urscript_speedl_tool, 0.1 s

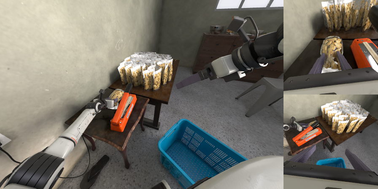R 213 204 357, -28 73 62, 89 -4 45, 128. L -235 501 582, 9 51 86, 99 0 -11, 51. Head -23 38. Camera 999, 0 61 79, 100 0 0

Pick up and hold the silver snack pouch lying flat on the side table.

speedl(in_tool([0.000, 0.001, 0.000, 0.00, 0.00, 0.00]), a=5) # right
rq_move(0) # right
speedl(in_tool([-0.057, -0.019, -0.092, 0.00, 0.00, 0.00]), a=5) # left
rq_move(155) # left
set_head([0.00, 0.00])
